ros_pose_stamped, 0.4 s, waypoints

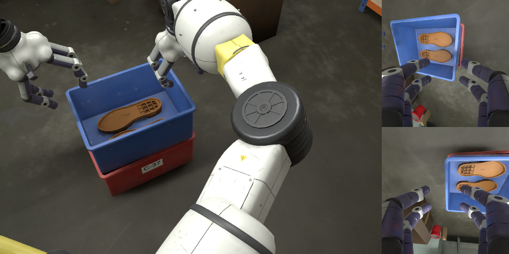R 1023 -121 470, 24 11 -96, -70 71 -10, 89, tips 30 -58 235, 29 57 235, -29 58 234, -29 -58 235. L 815 208 480, 25 -26 -93, -67 65 -36, 90, tips 29 58 234, 29 -58 234, -29 -58 235, -29 58 234. Camera 184 -454 1340, 57 21 -80, 33 -95 -1
right_pose: {position: {x: 1.0234, y: -0.1212, z: 0.4702}, orientation: {x: -0.382, y: 0.914, z: 0.002, w: 0.134}}
right_gripper: {position: 0.0893}
right_thumb: {thumb_x: 0.0295, thumb_y: -0.0575, thumb_z: 0.2348}
right_index: {index_x: 0.0295, index_y: 0.0574, index_z: 0.2346}
right_middle: {middle_x: -0.0295, middle_y: 0.0579, middle_z: 0.2345}
right_ring: {ring_x: -0.0295, ring_y: -0.0578, ring_z: 0.2345}
left_pose: {position: {x: 0.8146, y: 0.2084, z: 0.4805}, orientation: {x: -0.383, y: 0.905, z: -0.172, w: 0.063}}
left_gripper: {position: 0.0897}
left_thumb: {thumb_x: 0.0294, thumb_y: 0.0575, thumb_z: 0.2343}
left_index: {index_x: 0.0295, index_y: -0.0578, index_z: 0.2344}
left_middle: {middle_x: -0.0295, middle_y: -0.0575, middle_z: 0.2346}
left_ring: {ring_x: -0.0295, ring_y: 0.0575, ring_z: 0.2343}

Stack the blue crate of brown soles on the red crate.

right_pose: {position: {x: 1.0228, y: -0.1212, z: 0.4752}, orientation: {x: -0.385, y: 0.913, z: -0.001, w: 0.132}}
right_gripper: {position: 0.0891}
right_thumb: {thumb_x: 0.0295, thumb_y: -0.0578, thumb_z: 0.2348}
right_index: {index_x: 0.0295, index_y: 0.0581, index_z: 0.2349}
right_middle: {middle_x: -0.0295, middle_y: 0.0580, middle_z: 0.2347}
right_ring: {ring_x: -0.0295, ring_y: -0.0585, ring_z: 0.2346}
left_pose: {position: {x: 0.8147, y: 0.2083, z: 0.4864}, orientation: {x: -0.383, y: 0.905, z: -0.173, w: 0.060}}
left_gripper: {position: 0.0896}
left_thumb: {thumb_x: 0.0294, thumb_y: 0.0576, thumb_z: 0.2342}
left_index: {index_x: 0.0295, index_y: -0.0584, index_z: 0.2341}
left_middle: {middle_x: -0.0295, middle_y: -0.0584, middle_z: 0.2342}
left_ring: {ring_x: -0.0295, ring_y: 0.0579, ring_z: 0.2343}
